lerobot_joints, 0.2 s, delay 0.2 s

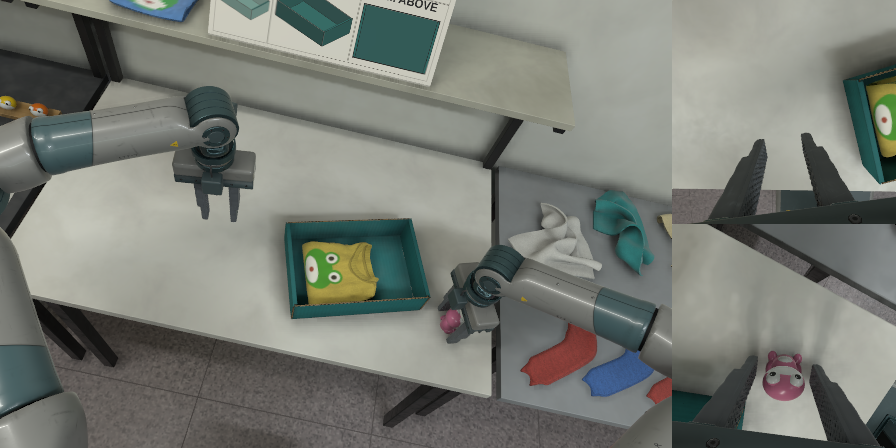R joints 107 47 -123 114 -88 67 -47, 549 -273 779, 0 0 -100, -94 -33 0, 62. L joints 104 44 -93 105 -79 94 71, 587 241 942, 0 1 -100, 17 -99 -1, 42. Torso joints 584. Base. Camera 108 40 1745, 54 -2 -84, 19 -97 14
{"right_j1.pos": 106.6, "right_j2.pos": 47.1, "right_j3.pos": -122.9, "right_j4.pos": 113.6, "right_j5.pos": -87.7, "right_j6.pos": 66.6, "right_j7.pos": -46.6, "right_grip.pos": 49, "left_j1.pos": 103.9, "left_j2.pos": 44.4, "left_j3.pos": -93.5, "left_j4.pos": 105.0, "left_j5.pos": -79.2, "left_j6.pos": 93.6, "left_j7.pos": 70.5, "left_grip.pos": 33, "t1.pos": 584.1, "forward.pos": 0.0, "left.pos": 0.0, "turn_left.pos": 0.0}

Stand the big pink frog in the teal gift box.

{"right_j1.pos": 106.5, "right_j2.pos": 47.1, "right_j3.pos": -122.8, "right_j4.pos": 113.4, "right_j5.pos": -87.5, "right_j6.pos": 66.7, "right_j7.pos": -46.9, "right_grip.pos": 43, "left_j1.pos": 103.9, "left_j2.pos": 44.4, "left_j3.pos": -93.5, "left_j4.pos": 105.0, "left_j5.pos": -79.2, "left_j6.pos": 93.6, "left_j7.pos": 70.5, "left_grip.pos": 33, "t1.pos": 584.1, "forward.pos": 0.0, "left.pos": 0.1, "turn_left.pos": 0.0}
